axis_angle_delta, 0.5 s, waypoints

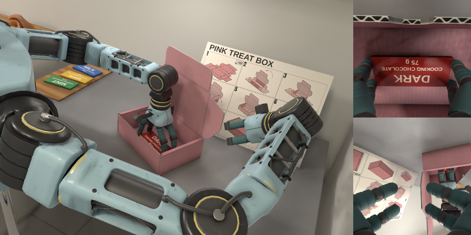R 572 -219 170, 19 71 -68, -96 27 0, 37, tips 19 -26 111, 19 26 111, -19 27 111, -19 -26 110. L 479 16 16, 0 0 -100, -5 100 0, 112, tips 19 68 130, 19 -68 130, -19 -69 130, -19 68 130. Base. Camera -2 -638 633, 54 65 -54, 81 -58 11

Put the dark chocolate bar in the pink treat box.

right gripper: 3.6; thumb: 0.0 0.0 0.0; index: 0.0 0.0 0.0; middle: 0.0 0.0 0.0; ring: 0.0 -0.1 0.0
left position: 0.0 0.1 4.4; rotation: -0.70 -0.68 0.23 0.1; thumb: 0.0 0.5 -0.1; index: 0.0 -0.5 -0.2; middle: 0.0 -0.5 -0.2; ring: 0.0 0.5 -0.2
base: 0.0 0.0 0.0
